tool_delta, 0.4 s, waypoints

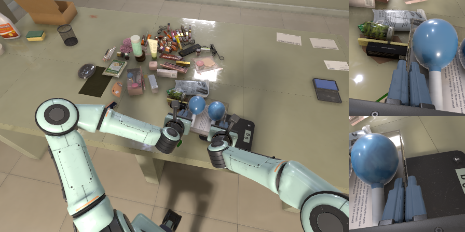R 196 654 388, 27 57 77, 94 0 -33, 6. L 40 653 443, 28 53 80, 94 0 -33, 6. Camera 749, 0 83 55, 100 0 0

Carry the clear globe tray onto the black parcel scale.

R494586516498500502499 L496586518498500501499
